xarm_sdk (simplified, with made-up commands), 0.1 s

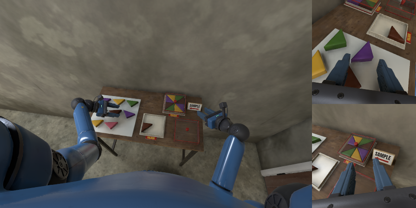R 491 -198 194, 69 44 -58, 54 -84 0, 38. L 494 314 78, 24 -78 -57, -96 -29 0, 56. Base. Camera 99 9 855, 53 7 -85, 13 -99 0
right.set_servo_cartesian([491.1, -198.4, 193.8, -179.6, -54.8, 32.2])
right.set_gripper_position(340)
left.set_servo_cartesian([494.5, 314.4, 78.5, -179.7, -55.0, -73.7])
left.set_gripper_position(509)
base.move(0.0, 0.0, 0.0)

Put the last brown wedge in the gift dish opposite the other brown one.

right.set_servo_cartesian([490.9, -198.4, 193.8, -179.6, -54.8, 32.2])
left.set_servo_cartesian([501.2, 339.5, 73.2, -179.7, -54.8, -77.4])
base.move(-0.1, 0.1, 0.0)
